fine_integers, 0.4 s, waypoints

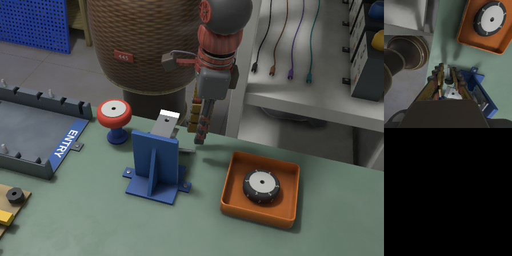R 470 323 67, 5 -9 -99, 92 39 1, 22. Camera 1018 484 646, -67 -22 -71, -34 94 4
46995,32344,6708,16856,25435,-777,2189

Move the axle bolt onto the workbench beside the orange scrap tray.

47620,31341,2665,16975,25355,-791,2186
